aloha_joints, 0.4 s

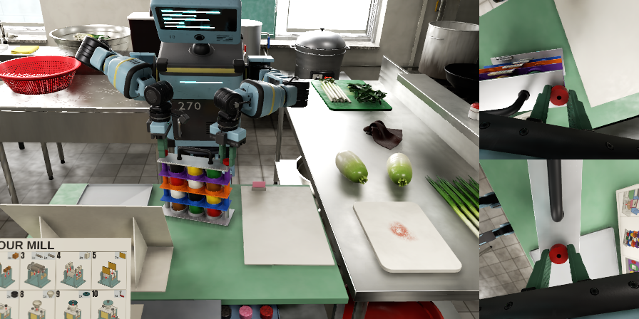R joints 141 23 -122 95 -59 72 153, 490 -114 1087, 0 0 -100, 100 -8 0, 26. L joints 116 21 -88 77 97 -96 -159, 549 104 1087, 0 0 -100, 59 81 0, 26. Torso joints 471. Base. Camera 1737 84 1733, -88 4 -47, 4 100 3
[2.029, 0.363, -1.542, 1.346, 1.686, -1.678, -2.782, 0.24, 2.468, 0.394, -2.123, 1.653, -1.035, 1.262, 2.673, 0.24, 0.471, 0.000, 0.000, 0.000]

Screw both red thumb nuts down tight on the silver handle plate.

[2.026, 0.365, -1.536, 1.348, 1.683, -1.681, -2.840, 0.18, 2.477, 0.393, -2.130, 1.658, -1.029, 1.260, 2.722, 0.18, 0.471, 0.000, 0.000, 0.000]
